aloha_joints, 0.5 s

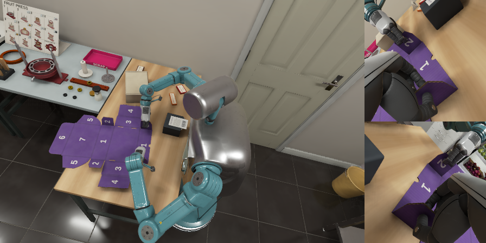R joints 59 64 -60 116 102 -63 -55, 400 -203 44, -1 5 -100, -7 100 5, 0, tips 18 34 107, 20 49 106, 6 47 69. L joints 47 31 -50 122 65 -76 -19, 383 33 45, 1 -5 -100, -7 100 -5, 0, tips 18 -35 106, 20 -50 106, 6 -46 68. Torso joints 226. Base. Camera 283 551 1070, -8 -63 -77, -98 -8 16
[0.825, 0.543, -0.878, 2.133, 1.133, -1.335, -0.327, 0.00, 0.018, -0.035, 0.106, 0.020, -0.050, 0.106, 0.006, -0.046, 0.068, 1.021, 1.118, -1.045, 2.018, 1.784, -1.105, -0.965, 0.00, 0.018, 0.034, 0.107, 0.020, 0.049, 0.106, 0.006, 0.047, 0.069, 0.226, 0.000, 0.000, 0.000]

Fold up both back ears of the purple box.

[0.748, 0.767, -0.773, 2.208, 1.312, -1.289, -0.493, 0.00, 0.018, -0.039, 0.103, 0.019, -0.048, 0.104, 0.006, -0.046, 0.065, 1.027, 0.998, -1.097, 2.162, 1.558, -1.042, -0.637, 0.01, 0.018, 0.039, 0.104, 0.020, 0.046, 0.105, 0.006, 0.047, 0.065, 0.226, 0.000, 0.000, 0.000]
